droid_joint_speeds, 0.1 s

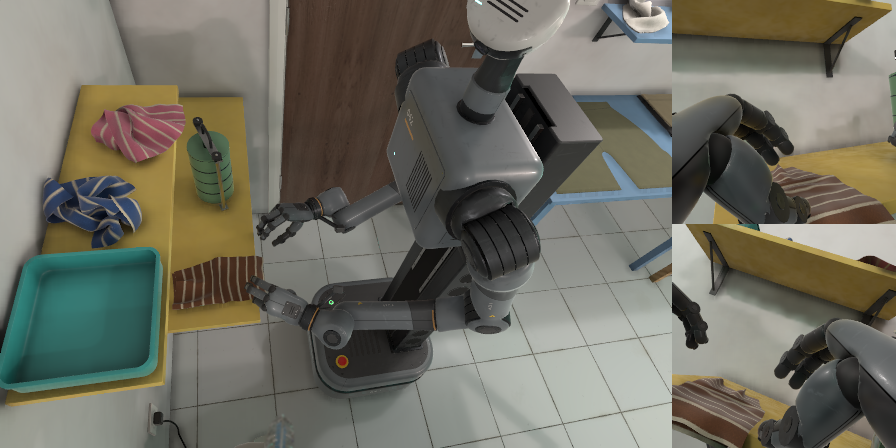R joints -39 -1 -20 94 -28 36 28, 395 -98 53, 73 42 -54, 59 2 81, 43, tips 17 17 124, 26 77 125, 6 77 124, -13 40 67. L joints -27 7 -24 90 -37 30 62, 427 44 57, 48 -70 -53, -75 0 -66, 44, tips 17 -16 124, 26 -77 125, 6 -77 125, -13 -40 67. Torso joints 717. Base. Camera 456 503 1026, -21 -53 -82, -97 18 14

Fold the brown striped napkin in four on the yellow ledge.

[0.23, 0.09, -0.13, -0.41, 0.53, 0.53, -0.50, 0.55, 0.000, 0.000, 0.000, 0.000, 0.000, 0.000, 0.000, 0.000, 0.000, 0.000, 0.000, 0.000, 0.00, -0.04, -0.02, -0.30, 0.45, 0.63, -0.82, 0.54, 0.000, 0.000, 0.000, 0.000, 0.000, 0.000, 0.000, 0.000, 0.000, 0.000, 0.000, 0.000, -0.003, 0.000, 0.000, 0.00]
